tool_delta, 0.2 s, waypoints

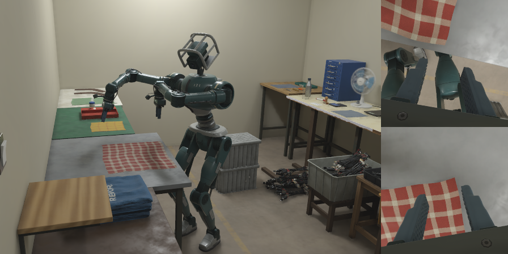R -554 653 2272, -29 95 -10, -31 1 95, 44. L -204 654 2379, -5 100 -2, -30 1 95, 44. Base. Camera 1639, 1 29 96, 100 -2 0

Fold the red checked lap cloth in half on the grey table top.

R494500519 L499500520 B500500500
